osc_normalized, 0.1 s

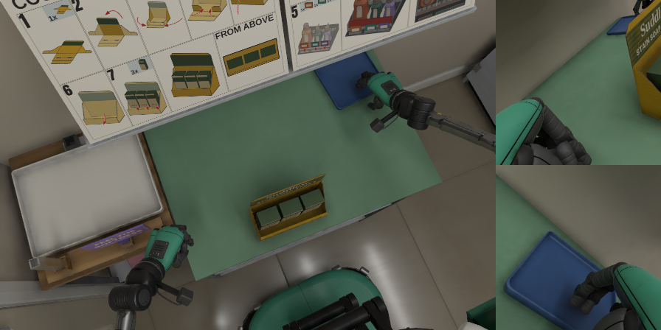R 647 -348 22, 22 0 -98, 98 3 22, 43, tips 15 17 124, 24 75 126, 6 74 125, -10 40 65, -22 39 59. L 459 260 120, -4 -30 -95, -83 55 -14, 0, tips 21 -44 80, 18 -47 124, 6 -44 74, -10 -40 66, -23 -39 60. Base. Camera 327 168 1134, 24 -11 -97, -42 -91 0

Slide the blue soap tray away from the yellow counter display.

[-0.046, -0.001, 0.095, 0.003, 0.008, 0.007, 0.06, 0.000, 0.007, 0.002, 0.000, 0.000, 0.000, 0.000, 0.000, 0.000, 0.000, 0.000, 0.000, 0.000, 0.000, 0.000, 0.000, 0.000, 0.000, 0.000, 0.000, 0.000, 1.00, 0.000, 0.000, 0.000, 0.000, 0.000, 0.000, 0.000, 0.000, 0.000, 0.000, 0.000, 0.000, 0.000, 0.000, 0.000, 0.000, 0.000, 0.000]
